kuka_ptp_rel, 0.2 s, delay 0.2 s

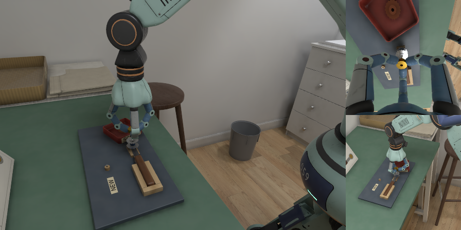R joints 1 34 88 0 49 -168, 539 -5 68, 0 0 -100, -98 21 0, 16, tips 0 -20 132, 12 7 133, -13 6 132. Torso joints 269. Base. Camera 426 492 396, 3 -88 -48, -100 -5 4

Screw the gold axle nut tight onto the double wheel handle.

PTP_REL {A1 -0.02, A2 0.12, A3 0.19, A4 0.00, A5 -0.31, A6 0.02}
GRIP(1.1)
